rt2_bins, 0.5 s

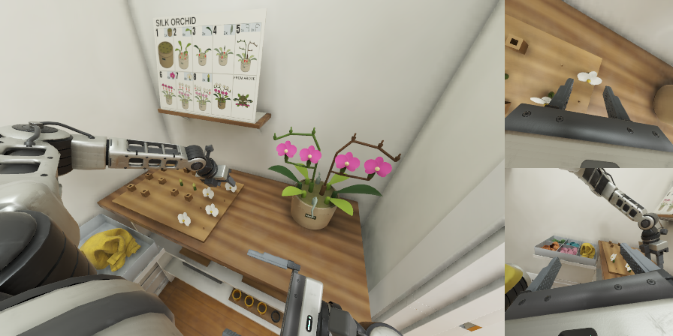R 201 125 179, -24 97 2, 89 21 42, 110. L 486 424 84, 54 -1 -84, 28 -94 19, 56. Base. Head 33 35. Camera 113 49 521, 68 45 -57, 55 -83 0

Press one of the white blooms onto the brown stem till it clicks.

0 128 128 128 128 128 128 0 146 126 101 128 128 130 125 128 128 128 128 128
